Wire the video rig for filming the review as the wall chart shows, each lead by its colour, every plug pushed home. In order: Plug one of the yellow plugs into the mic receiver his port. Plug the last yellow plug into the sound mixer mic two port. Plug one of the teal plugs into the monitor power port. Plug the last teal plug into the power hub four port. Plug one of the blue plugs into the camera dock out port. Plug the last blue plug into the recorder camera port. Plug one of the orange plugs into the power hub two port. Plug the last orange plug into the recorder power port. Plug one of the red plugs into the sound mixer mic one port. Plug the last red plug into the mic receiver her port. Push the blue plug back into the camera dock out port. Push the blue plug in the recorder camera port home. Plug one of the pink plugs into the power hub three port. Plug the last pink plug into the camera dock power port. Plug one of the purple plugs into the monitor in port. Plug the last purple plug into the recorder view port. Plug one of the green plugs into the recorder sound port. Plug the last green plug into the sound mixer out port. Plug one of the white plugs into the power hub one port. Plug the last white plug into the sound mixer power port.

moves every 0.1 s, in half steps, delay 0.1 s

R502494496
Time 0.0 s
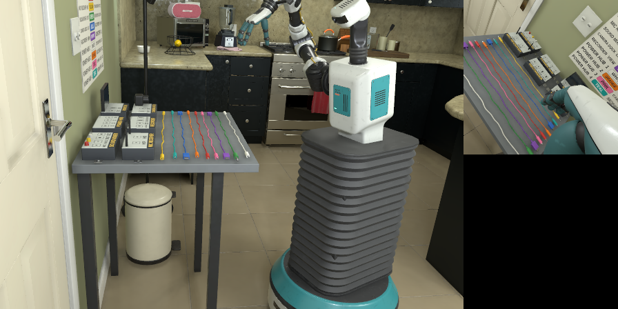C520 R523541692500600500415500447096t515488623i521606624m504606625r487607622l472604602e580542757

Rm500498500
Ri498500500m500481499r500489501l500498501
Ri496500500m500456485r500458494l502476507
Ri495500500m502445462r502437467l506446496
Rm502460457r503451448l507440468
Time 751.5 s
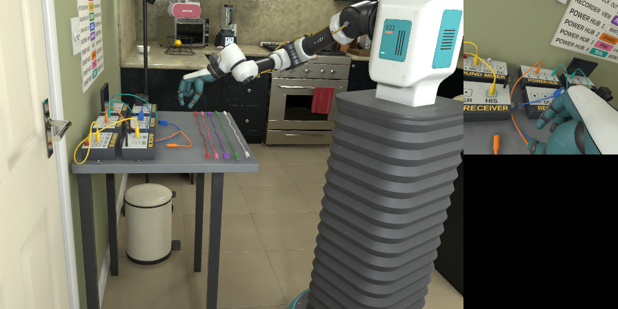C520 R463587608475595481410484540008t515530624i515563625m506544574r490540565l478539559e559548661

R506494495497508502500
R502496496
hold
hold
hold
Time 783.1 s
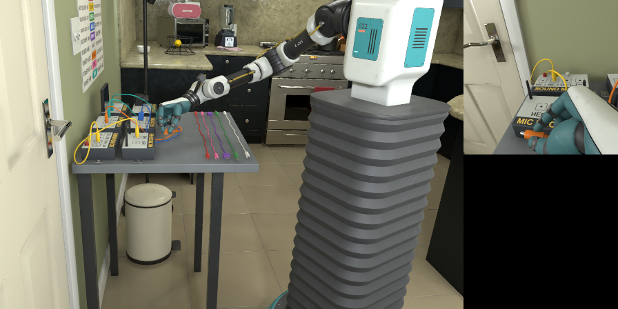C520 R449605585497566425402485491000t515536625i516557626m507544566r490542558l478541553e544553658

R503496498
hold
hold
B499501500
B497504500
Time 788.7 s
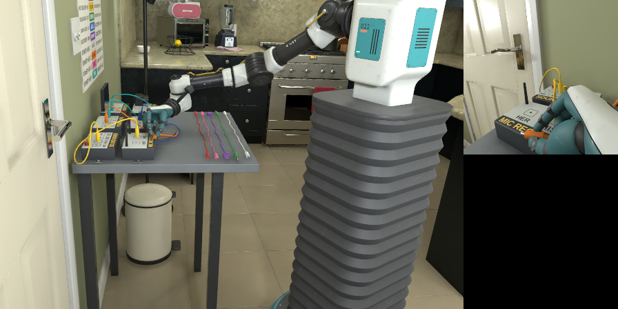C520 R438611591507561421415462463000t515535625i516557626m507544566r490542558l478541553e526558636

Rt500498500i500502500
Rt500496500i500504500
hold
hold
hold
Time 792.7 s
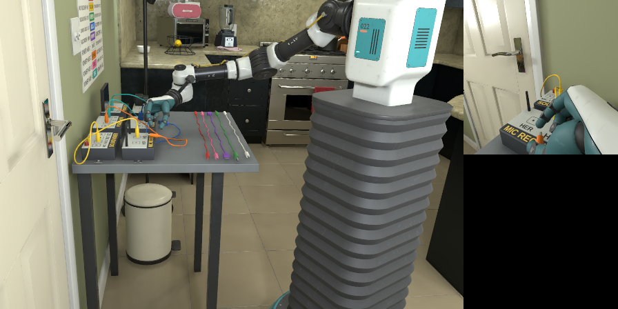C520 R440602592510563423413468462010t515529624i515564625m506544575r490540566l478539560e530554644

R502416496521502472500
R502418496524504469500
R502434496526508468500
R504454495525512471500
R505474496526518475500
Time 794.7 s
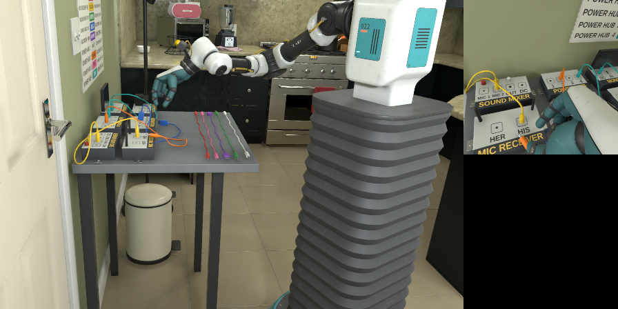C520 R444585593476588460414499550010t515529624i515564625m506544575r490540566l478539560e540559650

R508512497495530526500
R508522497493528528500
R509536498493526528500
R509546498493524528500
R509558498492522529500
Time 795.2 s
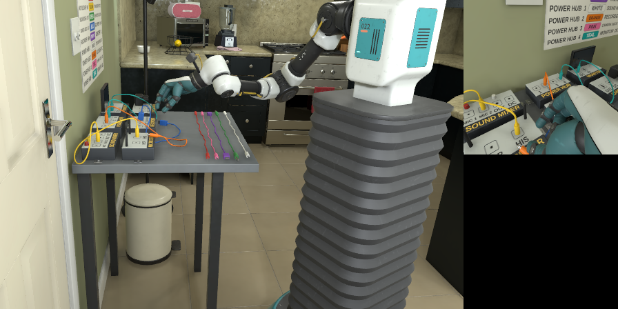C520 R444590593451579464428486568010t515529624i515564625m506544575r490540566l478539560e549573640

R506562498490520530500
R506562498491518527500
R506560498492518526500
R506550498494514522500
R505538496495510516500
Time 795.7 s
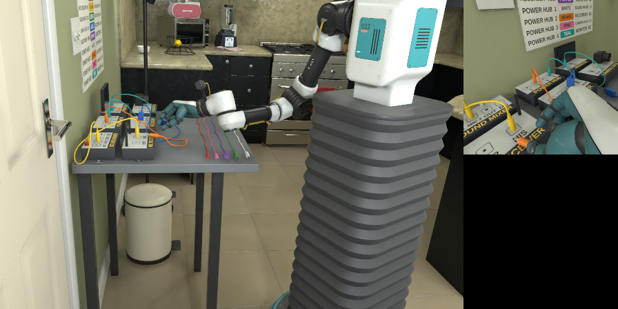C520 R445605593429563469445477580010t515529624i515564625m506544575r490540566l478539560e562585627

R503520498496506511500
hold
hold
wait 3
R499498498
hold
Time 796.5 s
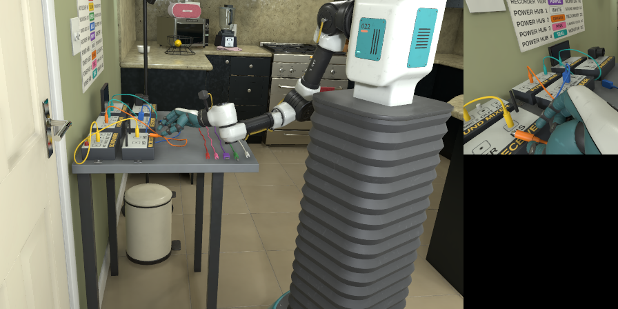C520 R445608593424557470449476583010t515529624i515564625m506544575r490540566l478539560e564587624

hold
hold
R495502496
R490506493
R487508492
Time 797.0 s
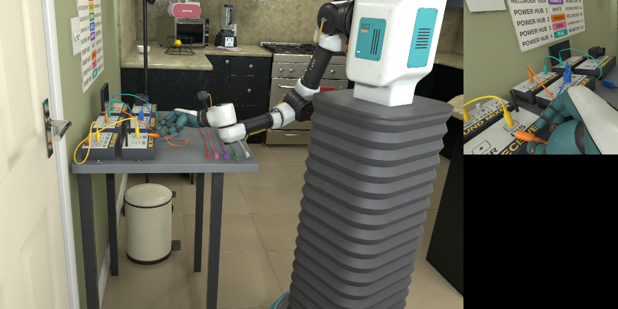C520 R444609593424557470449475583010t515529624i515564625m506544575r490540566l478539560e564587624

R487508492
R490506493
R491506494500500497500
R492502496
R494504495
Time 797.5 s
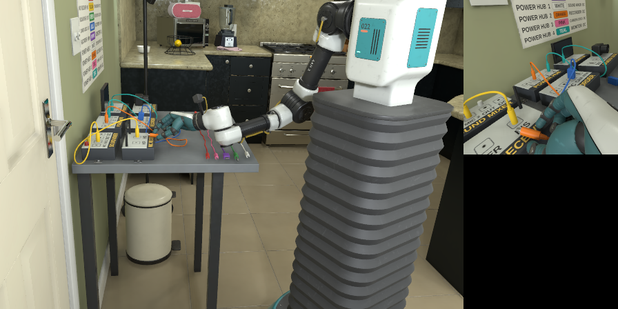C520 R441612591424558470449476583010t515529624i515564625m506544575r490540566l478539560e561587620

hold
hold
hold
R500496500t500505500i500497500
R500494500
Rt500505500i500496500
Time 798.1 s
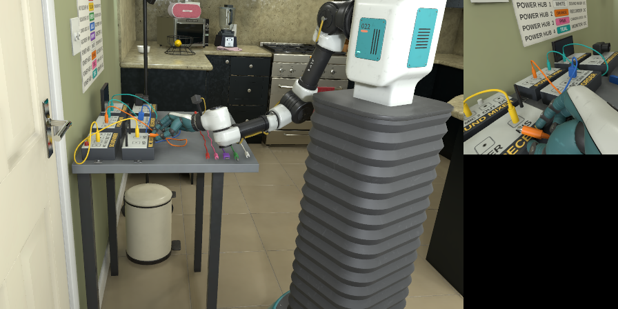C520 R440612591424558470449476583008t515531625i515563625m506544574r490540566l478539560e561587619

Rt500506499i500496500
Rt500506499i500496500
Rt501506499i501496500
R500494500t501504499i500498499
R500490500t502511497i501491497m500500498r500500498l501500498
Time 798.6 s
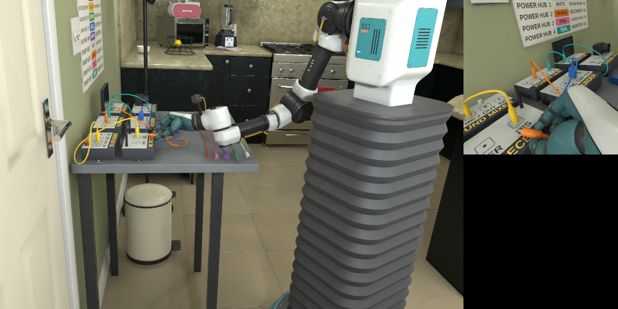C520 R440612591424558470449476582002t514534625i516559626m506544574r490540566l478539560e560587620

R500486497t503518494i503484494m500500497r500500497
R500484497t502511497i501490497m500500497r500500497l501500497
R500482497t502508497i501493497m500500497r500500497
R502480499m500500497r500500497l501500497
R502484499m500500497r500500497
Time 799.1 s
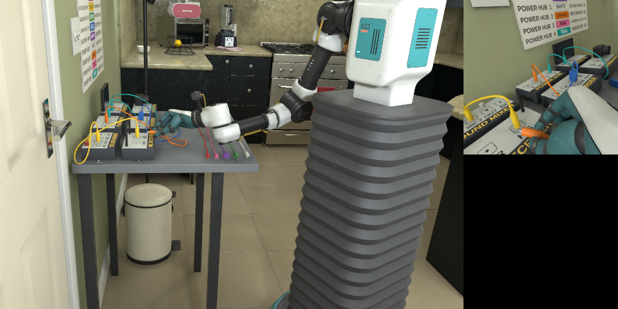C520 R440609591424558470449476583001t514535624i516558625m506544571r490540562l479539556e560587620

Ri501493498m500500497r500500497l500500498
R502496499m500500497r500501497l500500498
hold
Rt501508498m500500497r500501498l500501498
hold
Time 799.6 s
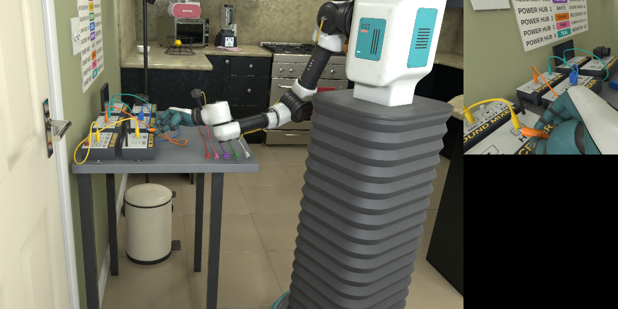C520 R440608591424558470449476583001t515535624i516558625m506544566r490540558l479539553e560587621

R500488500503498500500t502511497i502489496m500500497r499501499
R497466502509496496500t502512496m500501498l500501499
R494440505518494491500i502488496r500501499
R490420507526492485500r500501499l500501499
R490414510530490483500
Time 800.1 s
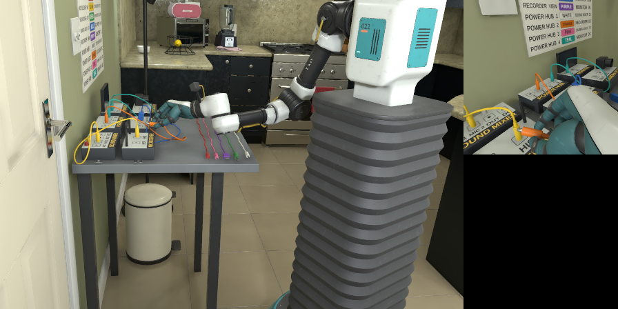C520 R439601592428563473445472579001t515536624i516558625m506545563r490542556l478541551e559586623

R488416511533490480500t502513496i502487495r500501499
R487428512536490481500t502512497i502488496
R485442514536488481500
R485458516536488481500
R483474518536490481500
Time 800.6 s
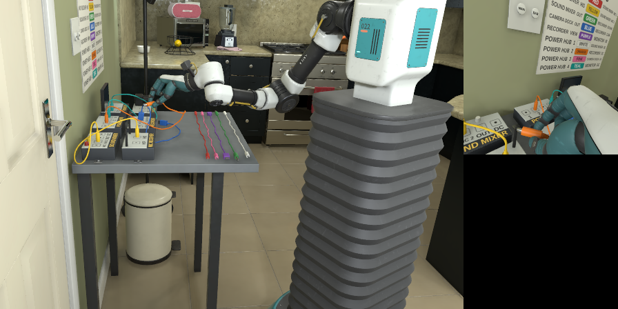C520 R436584596441580487433461563001t515535624i516558625m506545563r490543556l478542551e548580627

R483484518536490481500
R483492518536490481500
R482492519536488481500
R482494519536488481500
R482494519536488481500
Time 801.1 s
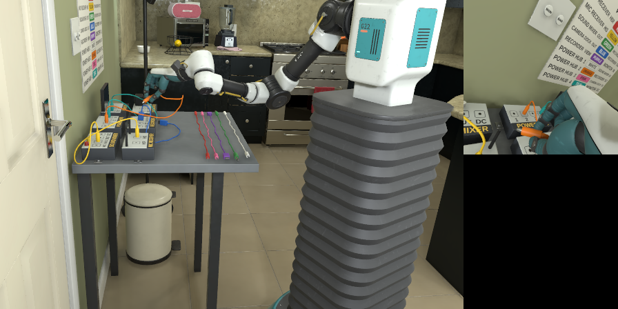C520 R432582603458590510420457542001t515536624i516558625m506545563r490543556l478542551e539576624

R484494519536490481500
R483494518533490480500
R483494518533490480500
R483494518534488482500
R484494519536488481500
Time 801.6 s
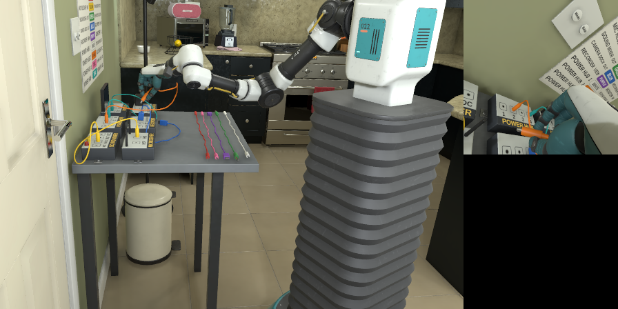C520 R428582608470590531411462524001t515536624i516558625m506545563r490543556l478542551e534574620

R484496519536488481500
R484496519536490481500
R484496519536488481500t501512496
R484496519534488482500
R484498519534488482500
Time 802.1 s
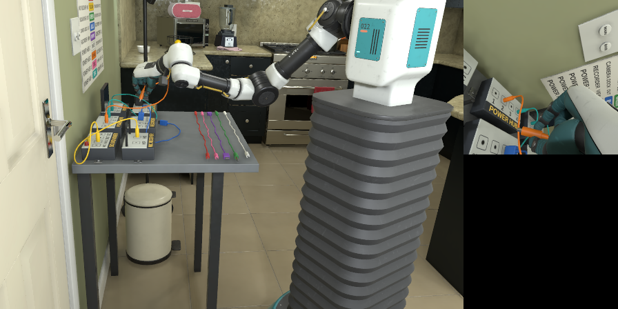C520 R424581614481581555404474505001t515536624i516558625m506545563r490543556l478542551e528572614

R484496519534490482500
R484500519536490481500t502513495i502487495
R486504518536488481500t502512496i502488496
R489524516531490484500
R494550512518494491500
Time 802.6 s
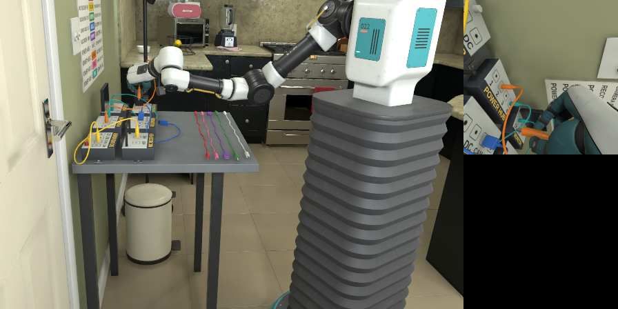C520 R420582619487565575401491490001t515536624i517558625m506545563r490543556l478542551e524570608

R499566506508496497500
R502562503502498499500
R504548499
R504542499
R503536500
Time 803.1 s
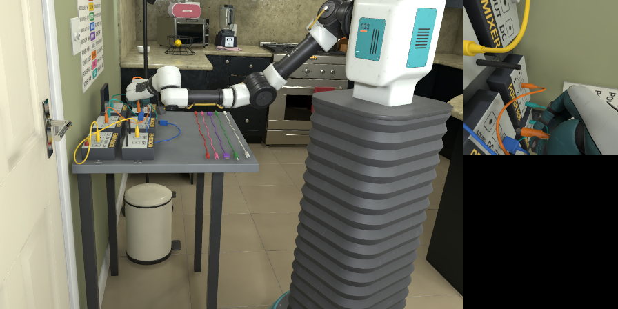C520 R419597621487561578401495488001t515536624i517558625m506545563r490543556l478542551e526572605

R500530507
R501520514
R500510523
R499500528
R497496530
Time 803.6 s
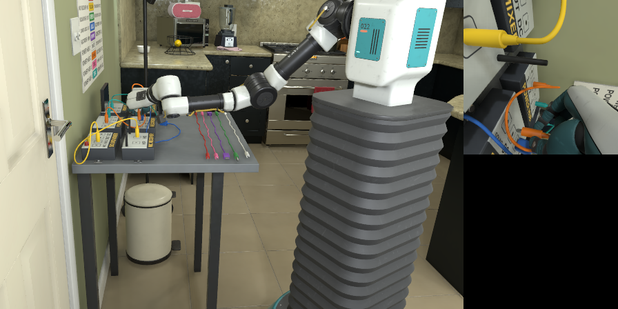C520 R418603624487561578401495488001t515536624i517558625m506545563r490543556l478542551e526572606

R498496524
R501496514t502513496
hold
hold
R503494498
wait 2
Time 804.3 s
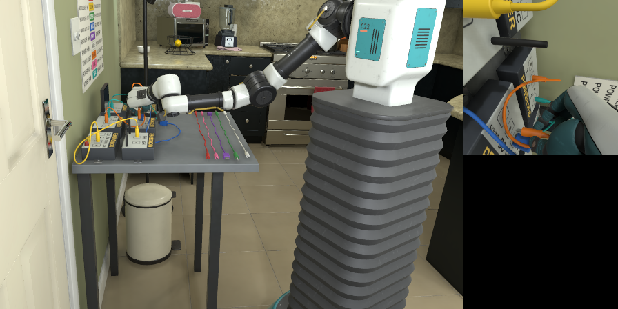C520 R417603628487561578401495488001t515536624i517558625m506545563r490543556l478542551e526571609

R504498499501502502500
R504500499502502503500
R504500499502504503500
R504500499502502503500
R503500498501502504500
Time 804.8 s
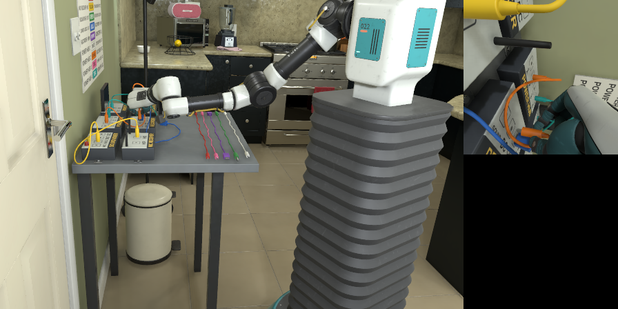C520 R418603628488560579401493489001t515536624i517558625m506545563r490543556l478542551e526572608

R504500499502502506500
R503498500
R503500500502504503500
R504500499502504503500
R503502498
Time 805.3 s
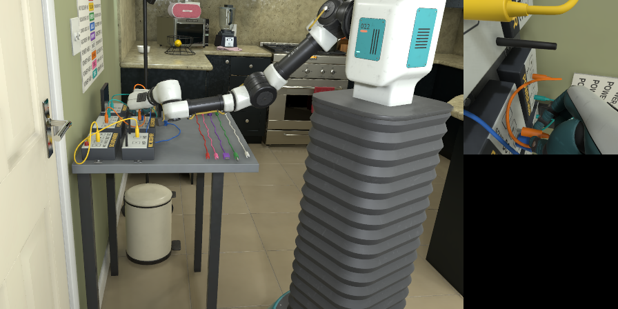C520 R418604628487558580401490491001t515536624i517558625m506545563r490543556l478542551e526572607

R504504499
R504506499
R506506501
R506506501
R504508499t502514495i501486495
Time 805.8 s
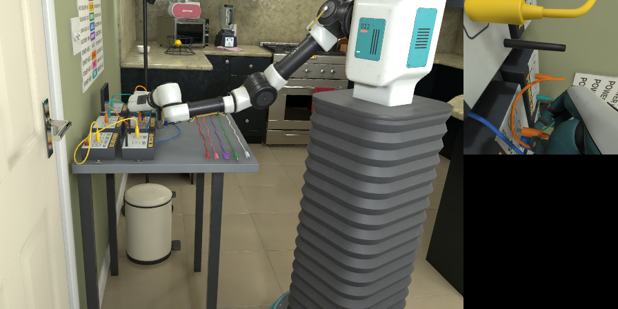C520 R418606628487558581401489492001t514536624i517558625m506545563r490543556l478542551e526572606

R504508499t503517494i502483493
Rt503520493i503480492
Rt504522491i504478490
R503500500t505525490i505475489
R503498500t505527488i504473487
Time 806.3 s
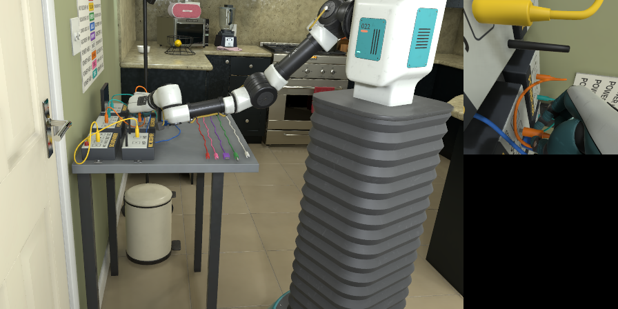C520 R418607628487558581401489492000t513537624i517558625m506545563r490543556l478542551e526572606

hold
hold
Rt505529487i505471486
Rt506530486i505469484
hold
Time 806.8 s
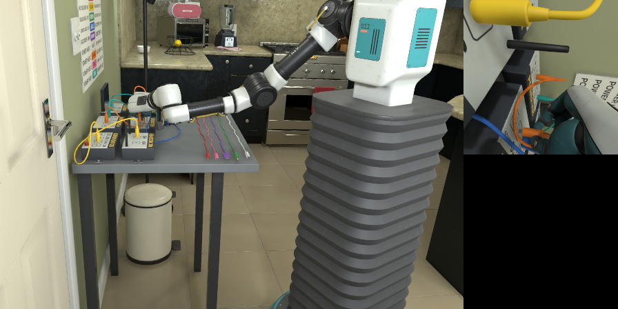C520 R418607628487558581401489492000t513537624i516558625m506545563r490543556l478542551e526572606

R504498502t506531485
hold
hold
R506502501
R507506502
R510510503
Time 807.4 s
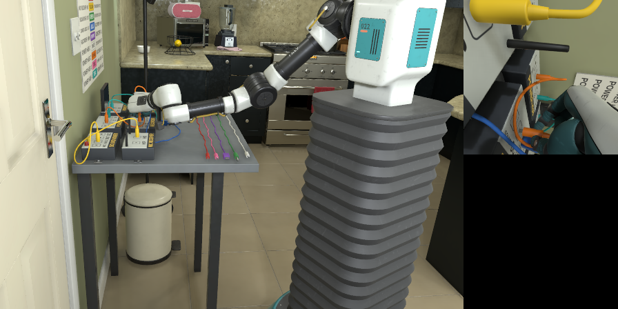C520 R418607628487558581401489492000t513538624i516558625m506545563r490543556l478542551e526572606

R510514503
R508518501
R507520502
R507520502
R510522503
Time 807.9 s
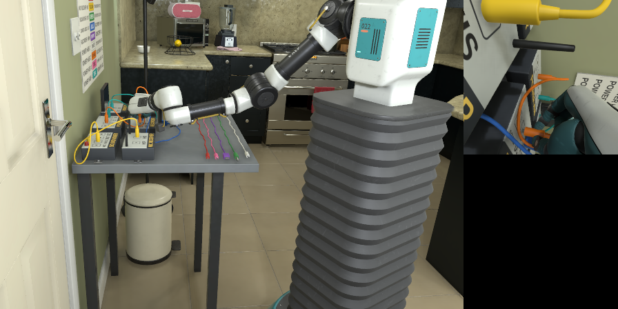C520 R418608628486557581401488491000t511538623i516558626m506545563r490543556l478542551e527572606

hold
hold
hold
R508508504
R504500505
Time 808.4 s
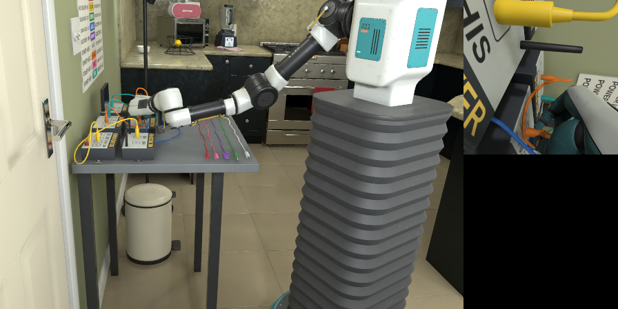C520 R418609628486558581401488491000t509539623i516559626m506545563r490543556l478542551e527573605

R500492503
R500490503
hold
hold
hold
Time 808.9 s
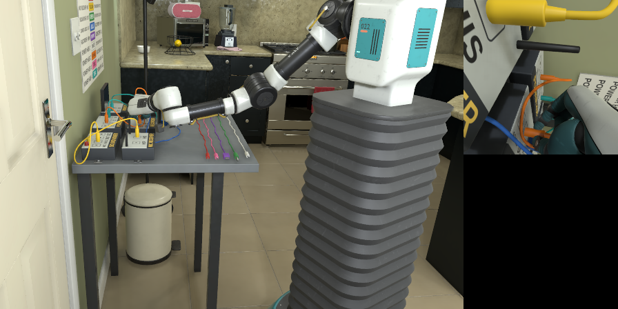C520 R418609628487558580401489492000t511538623i517558626m506545563r490543556l478542551e526572605

Rt508527488i505471486r500500501l500500501
Rt506513495i502484493m500500502r500498503l501498502
Rt504497500i499500499m500499506r500498506l500499504
Rt504491501i499507500m500499506r500498509l500498505
Rt504492501i499508500
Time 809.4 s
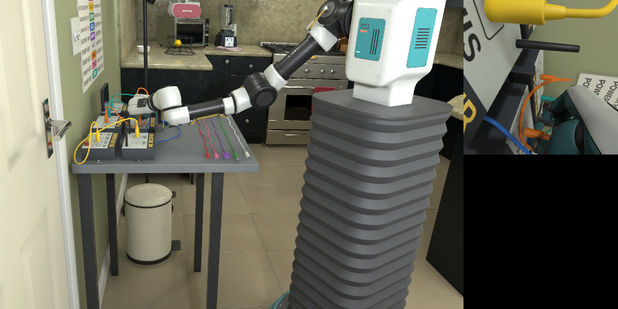C520 R418609628487558580401489492002t512535624i516559625m506544567r490540560l478540554e526572605

Rt503493501i499507500m500500502l500500502
Rt500498500i499502500m500500502l501500502
Rm500500502
Ri500499500m500500502
Rm500500502l500500502
R504490495i500499500m500500502
R505478484
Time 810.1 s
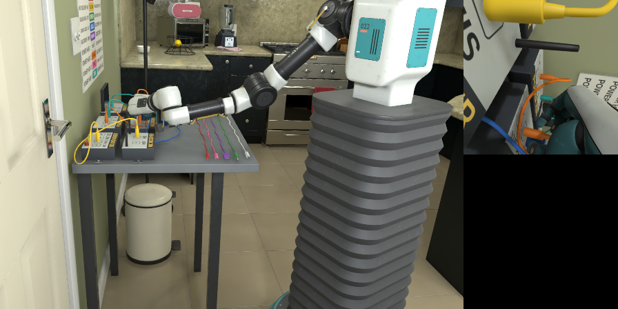C520 R418609628487558581401489492011t515529624i515566625m506544572r490540566l479539559e526572605

R506460475m500500502
R508444477
R506432485
R504420495
R502416499
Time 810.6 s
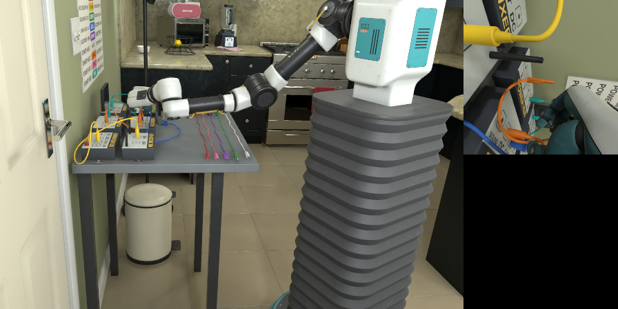C520 R419599624487558580401489492011t515529624i515565625m507544574r490540566l478539560e527572606

R503420500
R504432499
R503446498
R502464499
R502480499
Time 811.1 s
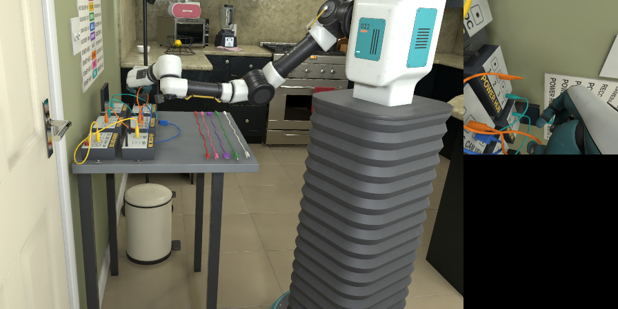C520 R419582624487558580401489492011t515529624i515565625m507544574r490540566l478539560e524570608

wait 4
R504496499
hold
R506496501
hold
hold
hold
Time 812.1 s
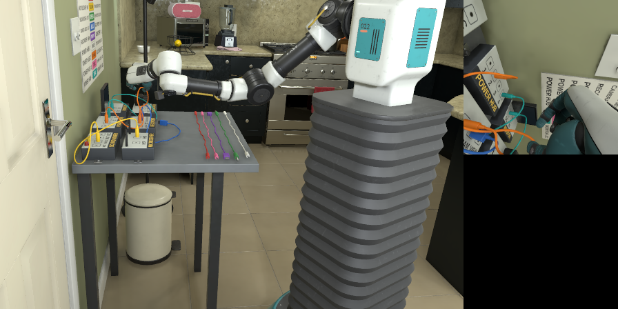C520 R419580624487558581401489492011t515529624i515565625m507544574r490540566l478539560e524570608

R516498488490500500500
R530502477482500499500
R545506466472498496500
R551508461466498495500
R556510458461498495500
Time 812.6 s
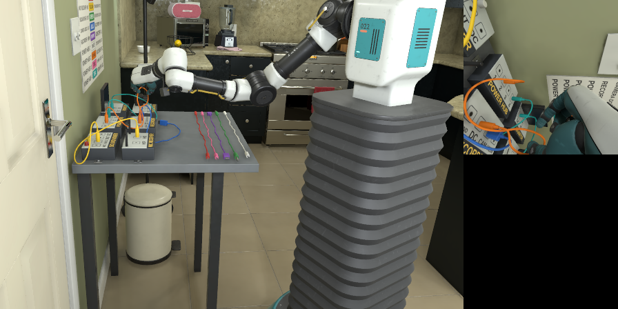C520 R426583618488571569401490493011t515529624i515565625m507544574r490540566l478539560e528572612

R557512457461498495500
R559512455460498493500
R559512455460498493500
R559512455460498493500
R559516455458498494500
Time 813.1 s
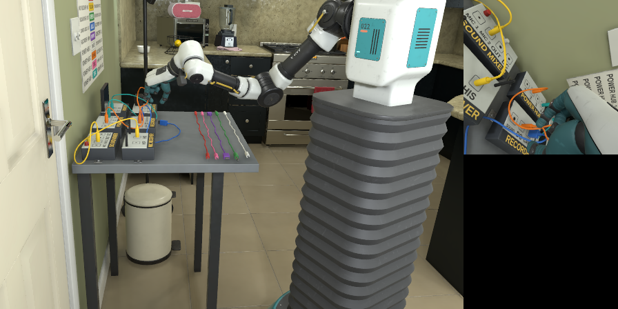C520 R439587607490589545401492493011t515529624i515565625m507544574r490540566l478539560e533574620

R557516457458498494500
R557514457458498494500
R556514455458498494500
R555516456460496493500
R550514460462498493500
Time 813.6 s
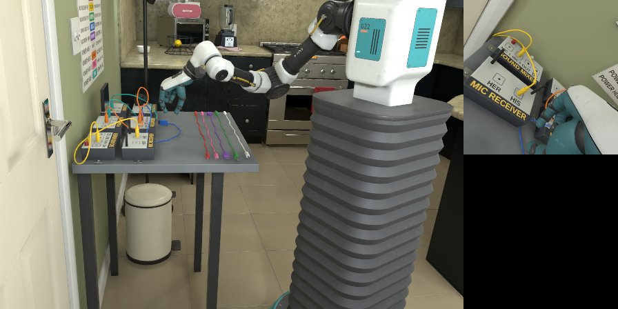C520 R453592595493599512400494494011t515529624i515565625m507544574r490540566l478539560e540570637

R543512465468498494500
R534508472475498497500
R524506479482498496500
R513502488489500498500
hold
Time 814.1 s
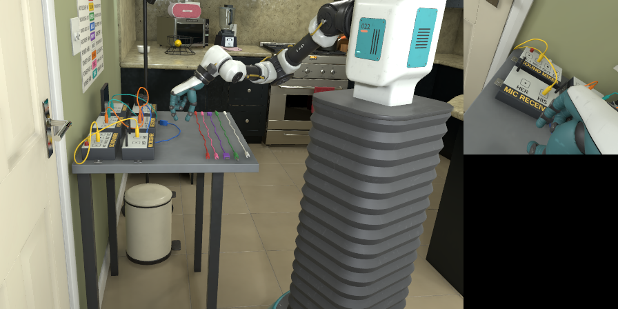C520 R462595588497599489400497493011t515529624i515565625m507544574r490540566l478539560e544561651

hold
R499498496
hold
R500498497
hold
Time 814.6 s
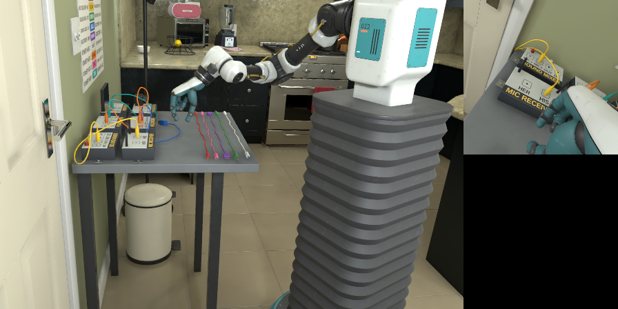C520 R462595587497599488400496493011t515529624i515565625m507544574r490540566l478539560e545560652

hold
B498495500
B494486500
B490477501
B488472501
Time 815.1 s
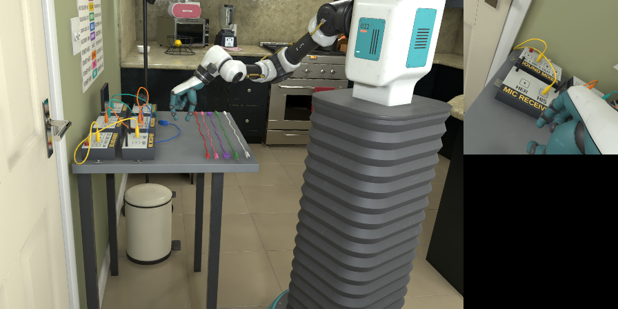C520 R461595590497599489400496493011t515529624i515565625m507544574r490540566l478539560e544560655

B487470501
B488473501
B491479501
B495488500
hold
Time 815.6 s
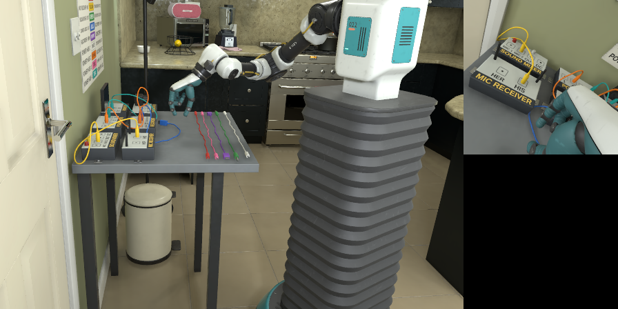C520 R458595606497599488400496493011t515529624i515565625m507544574r490540566l478539560e541560669

hold
hold
hold
hold
hold
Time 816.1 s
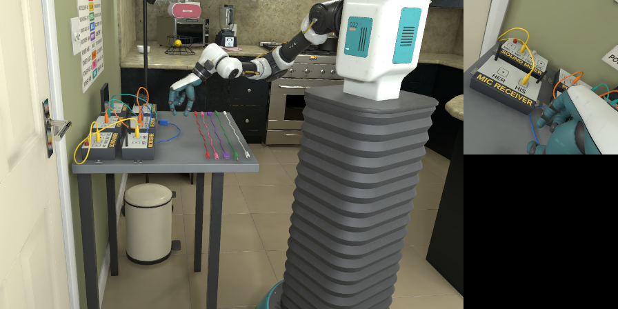C520 R458595605497599489400496493011t515529624i515565625m507544574r490540566l478539560e541560670

hold
hold
hold
hold
R502498496
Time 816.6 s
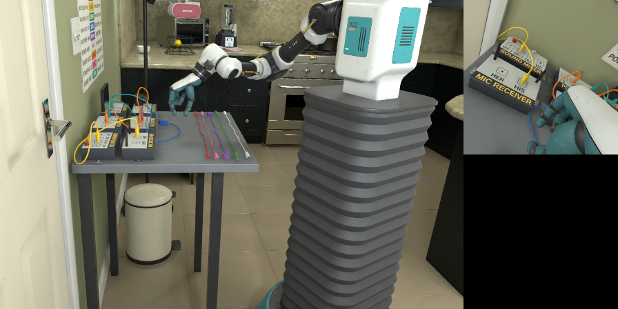C520 R458595605497599488400496493011t515529624i515565625m507544574r490540566l478539560e541560670

R512502489492500499500
R524506479483498498500
R538512471475498497500
R545516463468498494500
R553520457462498493500
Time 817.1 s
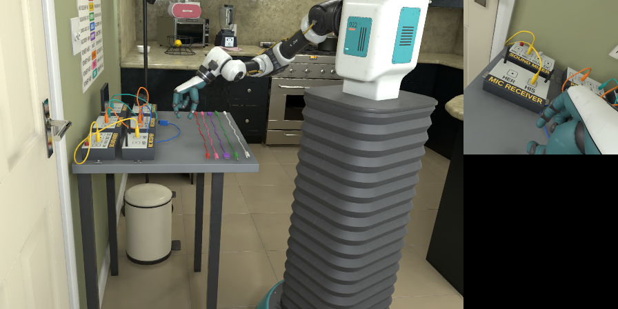C520 R463597601499597476400497492011t515529624i515565625m507544574r490540566l478539560e542556674

R555520453461496495500
R557522452459496496500
R555522451458496494500
R555524451458496494500
R554526452460496493500
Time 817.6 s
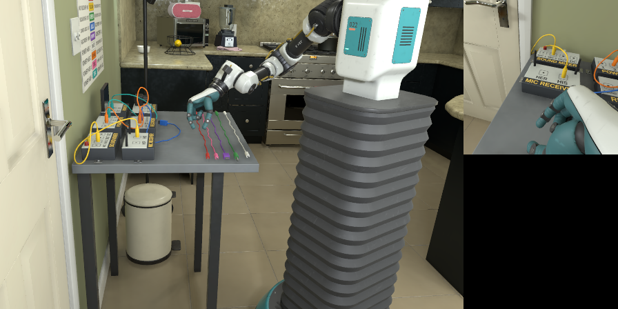C520 R478603587505581442401499490011t515529624i515565625m507544574r490540566l478539560e554558678

R549538458465498494500
R537550467472498496500
R521554482
R508550491494500499500
R500530497499500498500
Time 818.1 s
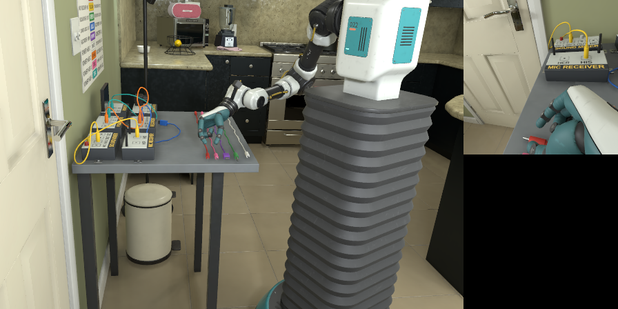C520 R486612581508568428401500489011t515529624i515565625m507544574r490540566l478539560e569571670

hold
hold
hold
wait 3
R498498497
hold
